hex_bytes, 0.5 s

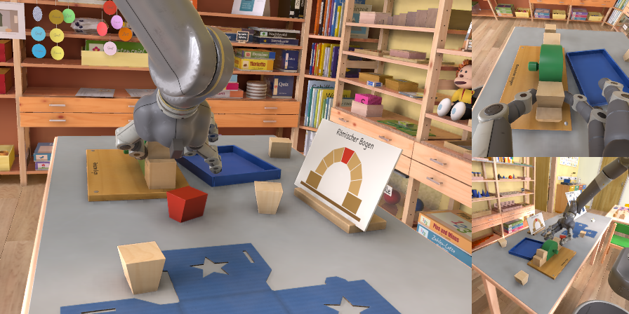R -112 231 816, -22 63 75, 96 0 28, 40, tips 0 -33 176, 30 95 176, 0 30 178, -30 95 176. Base. Camera 1041, 2 28 96, 100 -7 0

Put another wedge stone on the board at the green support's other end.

86F7FA7B58008008008638006FF80B8008DF78B8009248118008F377D800800800
